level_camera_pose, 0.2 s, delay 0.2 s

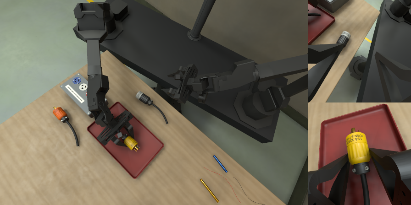R -40 645 87, 51 73 -46, -65 -2 -76, 37. L 108 531 302, -63 70 34, 40 -8 91, 66. Camera 1519, 9 92 37, 99 -10 0
R490661272551573454435498424037 L527633326437570534540492591066

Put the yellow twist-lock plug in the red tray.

R490662271551573454435498424027
